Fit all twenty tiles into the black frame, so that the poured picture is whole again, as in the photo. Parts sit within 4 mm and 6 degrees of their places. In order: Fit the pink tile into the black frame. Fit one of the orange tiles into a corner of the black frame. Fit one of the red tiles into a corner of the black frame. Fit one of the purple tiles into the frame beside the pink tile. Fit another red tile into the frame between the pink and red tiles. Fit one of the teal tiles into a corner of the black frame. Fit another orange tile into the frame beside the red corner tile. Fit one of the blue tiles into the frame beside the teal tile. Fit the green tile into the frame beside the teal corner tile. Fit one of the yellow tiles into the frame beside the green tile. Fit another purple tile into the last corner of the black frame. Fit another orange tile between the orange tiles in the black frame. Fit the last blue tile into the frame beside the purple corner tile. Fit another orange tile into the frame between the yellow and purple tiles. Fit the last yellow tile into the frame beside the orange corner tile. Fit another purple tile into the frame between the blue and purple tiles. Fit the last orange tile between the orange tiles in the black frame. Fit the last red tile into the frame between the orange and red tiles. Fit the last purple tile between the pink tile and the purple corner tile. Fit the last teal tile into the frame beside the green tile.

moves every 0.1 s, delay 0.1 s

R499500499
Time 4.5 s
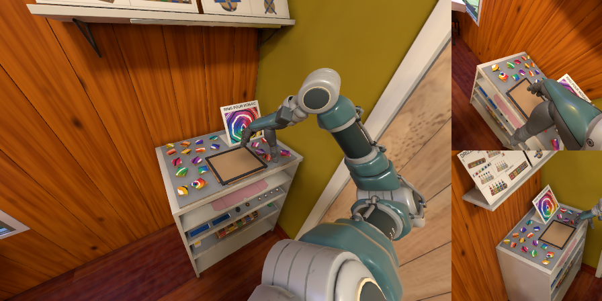C537 R519567346499600500427499568096t515488623i521606624m504606625r487607622l472604602e591576305 E453537

Rm500498500
Ri498500500m500481499r500489501l500498501
Ri496500500m500456485r500458494l502476507
R500499499i495500500m502444462r502436467l506446496
Rm502457456r503448447l507438468
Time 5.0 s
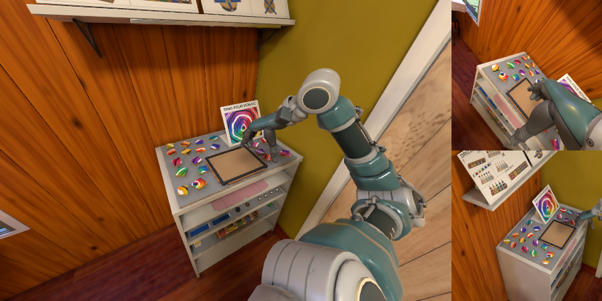C537 R519567346499600500427499568081t515488623i518606624m504563611r488565615l474579609e591576305 E453537

Ri498500500m502481467r502476454l504461454
Rr501496475l502487462
Rm500499493r500500493l500501484
Rm500500496l501500495
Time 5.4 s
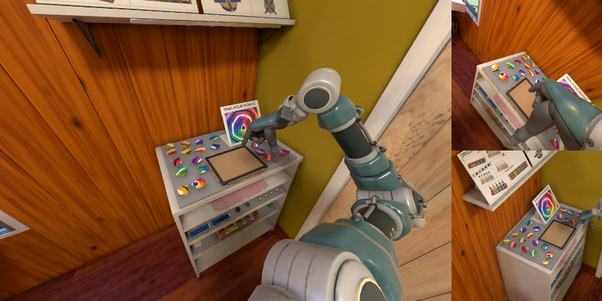C537 R519567346499600500427499568072t515488623i516605624m506544577r490540568l478539562e591576305 E453537

R499498499r500500498
R499493499l500500498e501495499
R499487499e501488498
R499481498l500500499e501482498
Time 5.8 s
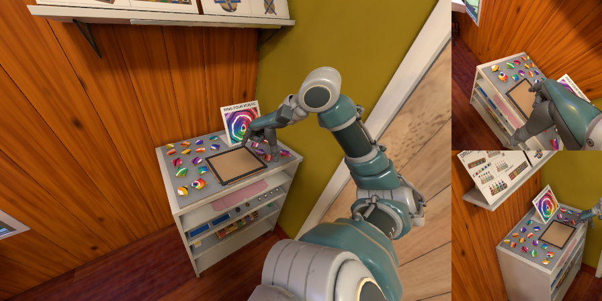C537 R519567346499600500427499568072t515488623i516605624m506544575r490540566l478539560e590576305 E453537

R499476498e500480500
R499473499e499478502
R499473499e499477501
R499477499e501478499
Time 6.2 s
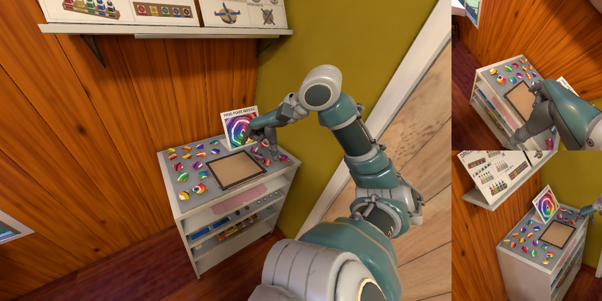C537 R519566346499600500427499568072t515488623i516605624m506544575r490540566l478539560e590576306 E453537

R500480499e501481498
R500481499e501482498
R499479499e500482499
R499478498e500480498
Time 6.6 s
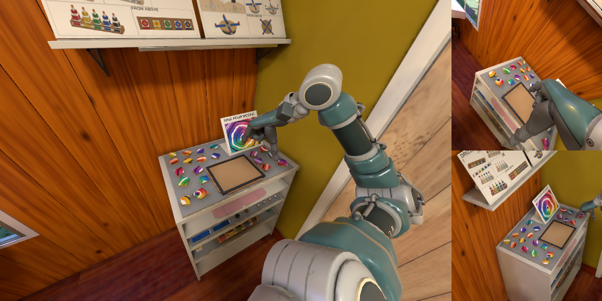C537 R519566346499600500427499568072t515488623i516605624m506544575r490540566l478539560e590575306 E453537

R499476498e501478498
R499477499e501478498
R499477499e501478498
R500477499e501478498
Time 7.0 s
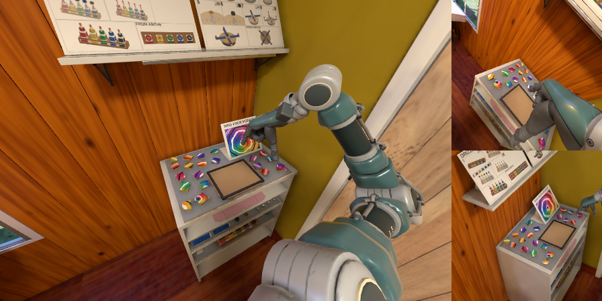C537 R519566346499600500427499568072t515488623i516605624m506544575r490540566l478539560e590576306 E453537

R500477499e501479499
R499480499e500482499
R499482499e501482497
R499485498e502483494
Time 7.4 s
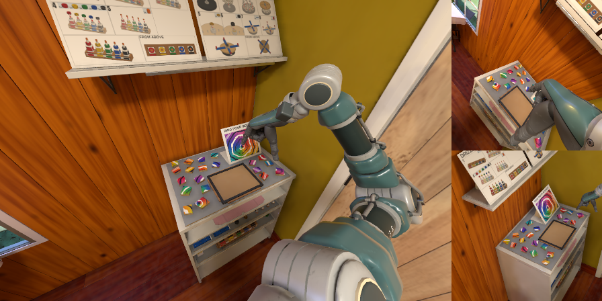C537 R519566346499600500427499568072t515488623i516605624m506544575r490540566l478539560e590576306 E453537

R499489498e502488495
hold
hold
hold
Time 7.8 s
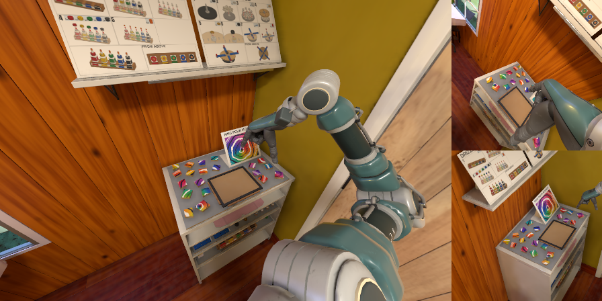C537 R519568346499600500427499568072t515488623i516605624m506544575r490540566l478539560e590577305 E453537

hold
hold
B501499500
B508497499
B520493497
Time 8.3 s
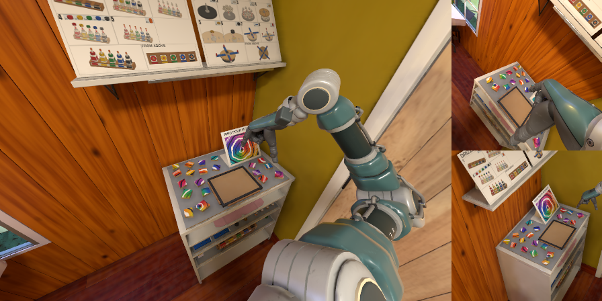C537 R519567346499600500427499568072t515488623i516605624m506544575r490540566l478539560e590576306 E453537

B533488495
B543484493
B550482493
B554481492
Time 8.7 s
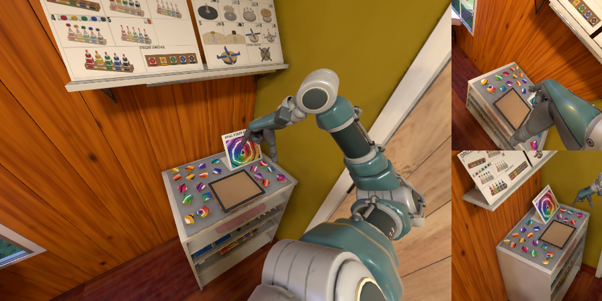C537 R519568347499600500427499568072t515488623i516605624m506544575r490540566l478539560e589576308 E453537

B554481492
B550482492
B543484493
R501499497 B533488495
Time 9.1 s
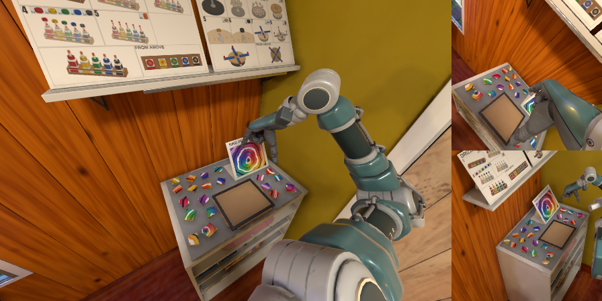C537 R519568346499600500427500568072t515488623i516605624m506544575r490540566l478539560e590576306 E453537

B521492497
B509497498
hold
hold
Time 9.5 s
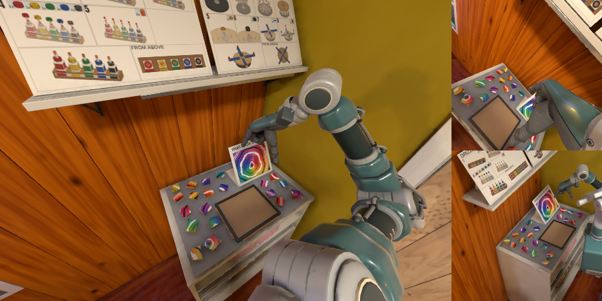C537 R520568345499600500427500568072t515488623i516605624m506544575r490540566l478539560e591577303 E453537

hold
hold
hold
hold
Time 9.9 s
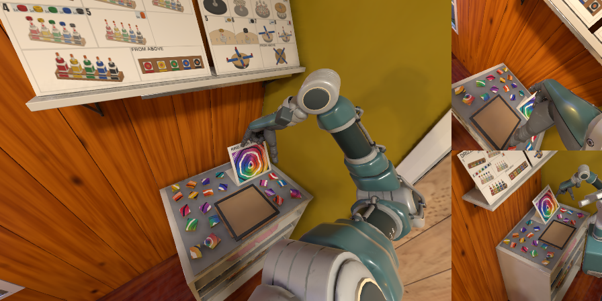C537 R519568346499600500427499568072t515488623i516605624m506544575r490540566l478539560e590576305 E453537

hold
hold
E499502
E492516
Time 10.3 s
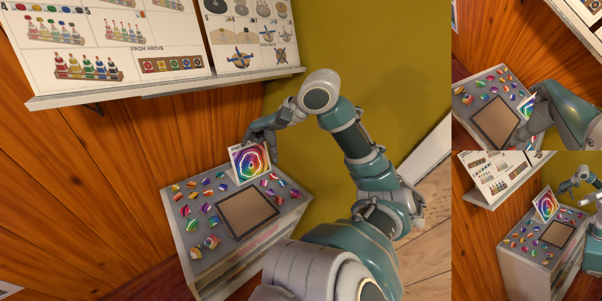C537 R519568346499600500427499568072t515488623i516605624m506544575r490540566l478539560e590576305 E453537

E481537
E474552
E477547
hold
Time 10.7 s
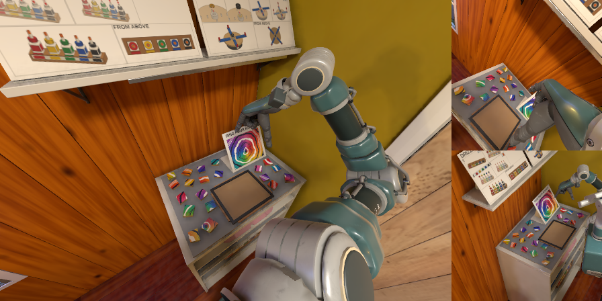C545 R511565349499600500422499562072t515488623i516605624m506544575r490540566l478539560e585574313 E449545

hold
hold
hold
hold
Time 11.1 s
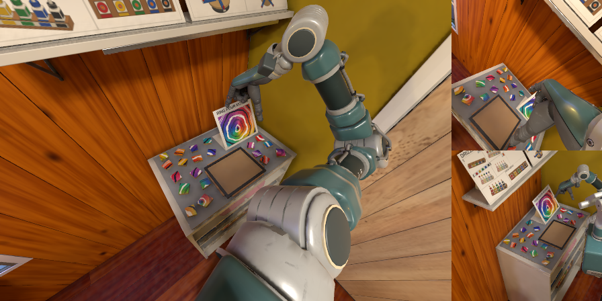C549 R507564351499600500420499560072t515488623i516605624m506544575r490540566l478539560e582573317 E447549

hold
R500501500
R506509503500503500500t500506501i499495501
R513518508500507500500t500511501i499489501
R521529513500510500500t500512501i500489501
R527537517500512500500t500513500i500488500
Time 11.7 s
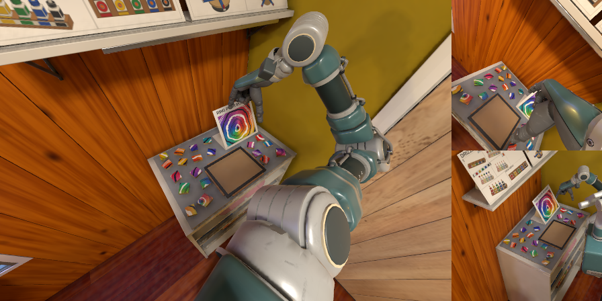C549 R510569353499600500424499565060t515496624i515597625m506544575r490540566l478539560e585577311 E447549

R532544520501513500500t500506501i500494501m500500499
R535547522501514500500t500520500i501480500m500500497r500501498l501500498e505532463
R535549523501514500500t500503500i500498500m500499500r500501500l501500500e500532466
R534549524501514500500t501516499i501486499m500500499r500500499l500500499
